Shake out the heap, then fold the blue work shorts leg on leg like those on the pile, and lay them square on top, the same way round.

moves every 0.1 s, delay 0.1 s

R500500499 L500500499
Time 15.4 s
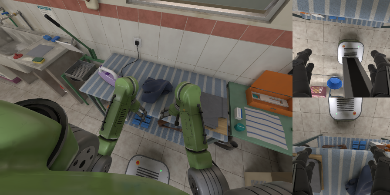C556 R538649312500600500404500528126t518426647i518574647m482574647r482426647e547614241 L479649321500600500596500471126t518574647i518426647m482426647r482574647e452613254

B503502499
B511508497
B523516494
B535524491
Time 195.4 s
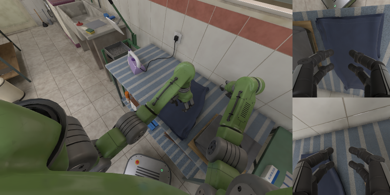C556 R630641356535579550556525421033t518476647i518525647m482525647r482475646e566610262 L550640330521598494443518580032t518524647i518476646m482476646r482525647e482605286

B515539428
B515538428
B514534434
B511529444
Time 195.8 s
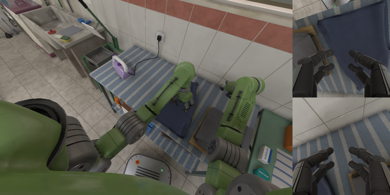C556 R631640356536579550556524421033t518476647i518525647m482525647r482475646e568610261 L551640330521597493443518580032t518524647i518476646m482476646r482525647e484605285

B508522457
B505513474
hold
R501499498
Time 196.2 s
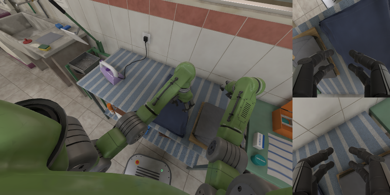C556 R631640355536579550556524421033t518476647i518525647m482525647r482475646e568610260 L552640329521597493443518580032t518524647i518476646m482476646r482525647e484605284

hold
hold
hold
hold
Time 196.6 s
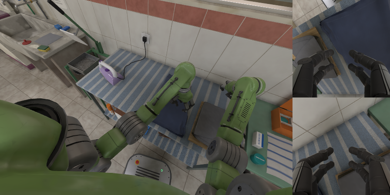C556 R630641355535579550556525421033t518476647i518525647m482525647r482475646e567610261 L551640329521598494443518580032t518524647i518476646m482476646r482525647e483605285

hold
hold
hold
R497499498498494498500t500499500i500501500m500501500r500499500 L498499500500498500500t500502499i500498500m500499500r500501499
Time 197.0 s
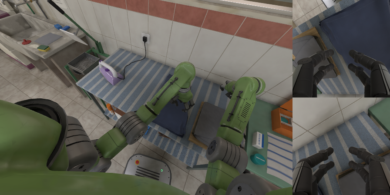C556 R630640355536579550556525421033t518476647i518525647m482525647r482475646e568610261 L551640329521597493443518580032t518524647i518476646m482476646r482525647e484605285

R493499498496487495500t500493500i500507500m500506500r500494500 L497499503500495501500t500507499i500493500m500493500r500506499
R489498498493480491500t500488500i500512500m500512500r500488500 L495500505500491501500t500513500i500487500m500488500r500512500
R486498498491474489500t500488500i500512500m500512500r500488500 L494499507500489501500m500488500r500512500
R485498497490471488500m500508500 L494499507500488502500
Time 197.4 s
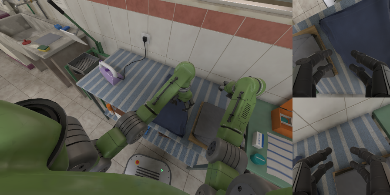C556 R628641355533580551570516430044t518470647i518530647m482530647r482471647e567611260 L550641331521598495437517576044t518530646i518470646m482470646r482529646e483605285

R486499496491471489500 L494499507501487502500
R486499497490471489500 L494500507501487502500
R486498497490471488500 L493500508500488502500
R485498498490470488500 L493500508500488502500
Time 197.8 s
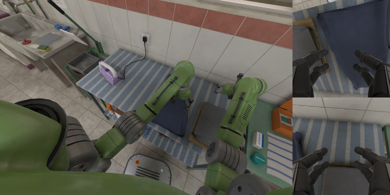C556 R623641354525582551593495463059t518462647i518538647m482537647r482463646e567611259 L548640334519598499424515564058t518537647i518463646m482463646r482538646e483604285

R485499497490470489500 L493500508500488502500
R485499497490471489500 L494500507500488502500
R485498497490471488500 L494499508501487502500
R485499497490471488500 L494499508501487502500
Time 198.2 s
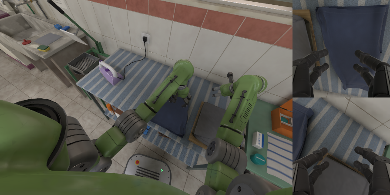C556 R617640353518586548597477506059t518462647i518538647m482537647r482462646e567610260 L546641338516599501414513550058t518537647i518463646m482463646r482538646e483603286

R484499497490471489500 L493500508500488501500
R484499497490471489500 L493500508500488501500
R484498497491470488500 L493500508500487502500
R484499497492470489500 L493500508500487502500
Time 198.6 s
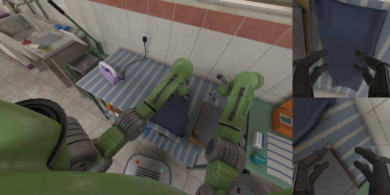C556 R611640352514590542581465548059t518462647i518538647m482537647r482462646e566609262 L544641342513599504407511534058t518537647i518463646m482463646r482538646e483602287

R484500496493470489500 L492500508500487501500
R484501496493469490500 L492501509500487500500
R483502496493469490500 L492501509499487500500
R483502496494470490500 L492501509499487501500
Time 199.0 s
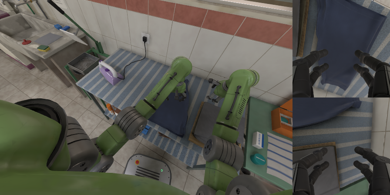C556 R604641351511592538546462580059t518462647i518538647m482537647r482462646e564609262 L541641345510599506402509516058t518537647i518463646m482463646r482538646e483601288

R483503496494470490500e496507502 L492502509499487501500e501497504
R483503496494469490500e498504503 L492502510500487501500e500500506
R484503496494469489500e498500502 L491502510499486500500e500501506
R483504496494469489500 L492502510499486500500
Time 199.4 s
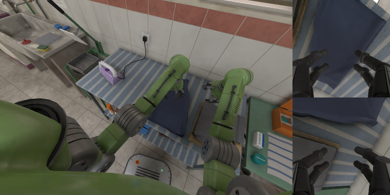C556 R598641349509594534502466594059t518462647i518538647m482537647r482462646e563611263 L538642350508600506400508497058t518537647i518463646m482463646r482538646e483599290

R482505496494470489500 L492503509499486500500
R483505496494470490500 L492503508500487501500
R484505496494469490500 L492503508500487501500
R484505496493469490500 L493503509500487501500
